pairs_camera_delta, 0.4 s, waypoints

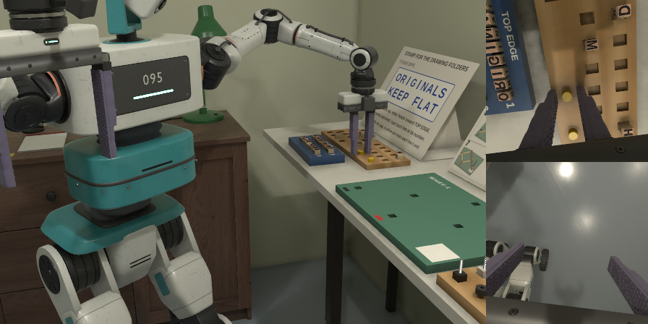R -233 -1 670, 3 94 33, -70 26 -67, 128. L 336 -37 1497, 4 94 33, 98 -11 19, 30. Base. Camera 500, -3 -94 -33

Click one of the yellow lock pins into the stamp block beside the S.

R: position x=+0 y=+0 z=+0 | L: position x=+0 y=+0 z=+0 rotation rx=+0.0 ry=+0.0 rz=-0.1 grip=-30 | base forward=+0 left=+0 turn_left=+0.0
